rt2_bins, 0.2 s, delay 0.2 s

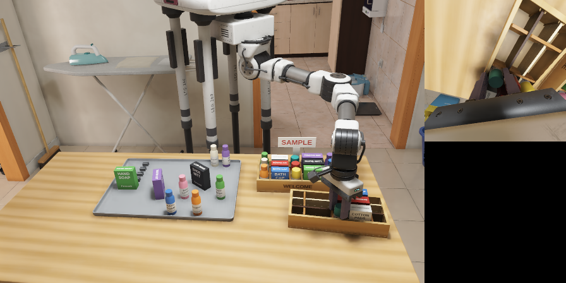R 854 -183 69, 1 0 -100, -99 14 -1, 35. Base. Camera 1364 -864 759, -76 43 -49, 53 85 -7

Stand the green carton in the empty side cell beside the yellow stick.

0 110 114 145 128 128 123 175 128 128 128
